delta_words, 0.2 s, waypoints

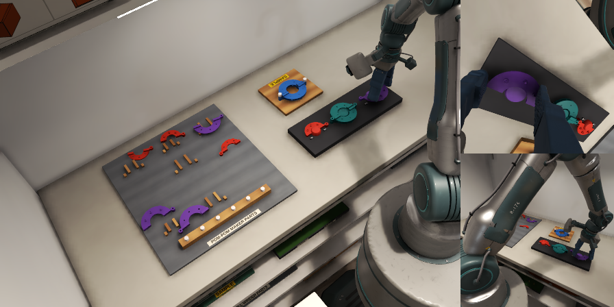R 335 1015 981, -15 97 -19, -59 -24 -77, 75. Base. Camera 1074, -9 78 61, 99 11 0

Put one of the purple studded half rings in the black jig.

R right 1 down 3 tipaway 0 close 4 B500500500
